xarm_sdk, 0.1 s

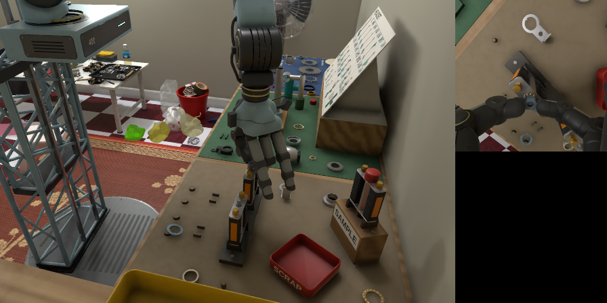R 613 -235 889, 0 0 -100, 59 -81 0, 13, tips 0 -20 157, 30 109 169, 0 17 159, -30 111 168. Base. Camera 635 -916 1359, -10 84 -54, 99 12 0
arm.set_servo_cartesian([613.5, -235.4, 888.6, -180.0, -0.1, 36.3])
arm.set_gripper_position(75)
arm.move_thumb(0.0, -19.9, 157.3)
arm.move_index(30.3, 109.3, 169.1)
arm.move_middle(0.0, 16.7, 159.2)
arm.move_ring(-30.3, 111.0, 168.3)
base.move(0.0, 0.0, 0.0)

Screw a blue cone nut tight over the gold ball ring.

arm.set_servo_cartesian([614.4, -235.1, 887.8, -179.9, -0.1, 58.8])
arm.set_gripper_position(85)
arm.move_thumb(0.0, -20.8, 157.4)
arm.move_index(30.3, 110.2, 168.8)
arm.move_middle(0.0, 17.8, 159.4)
arm.move_ring(-30.3, 109.4, 169.9)
base.move(0.1, 0.0, 0.0)
